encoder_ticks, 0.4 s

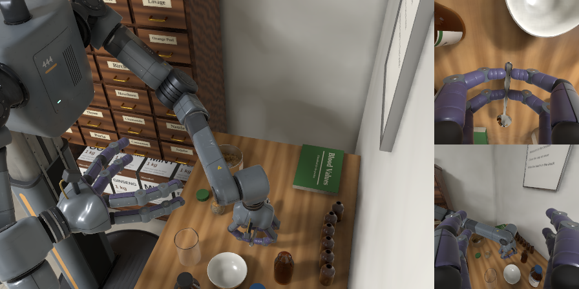R joints 0 22 36 117 -74 87 -144, 510 -285 511, 50 86 -7, 87 -50 5, 151, tips 22 -87 176, 22 87 176, -22 87 176, -22 -87 176. L joints 49 2 -67 63 42 -91 55, 665 -53 32, 0 8 -100, -100 -2 0, 6, tips 22 14 155, 22 -11 156, -22 -11 156, -22 11 155. Torso joints 856. Camera 848 -765 1094, -27 68 -68, 95 31 -6
2051,2303,2460,3379,1203,3043,410,151,22,-87,176,22,87,176,-22,87,176,-22,-87,176,2607,2065,1287,2768,2524,1008,2677,6,22,14,155,22,-11,156,-22,-11,156,-22,11,155,856

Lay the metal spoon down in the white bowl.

2051,2303,2460,3379,1203,3043,410,151,22,-87,176,22,87,176,-22,87,176,-22,-87,176,2606,2070,1284,2783,2527,1008,2654,0,22,12,154,22,-7,153,-22,-7,153,-22,9,154,856
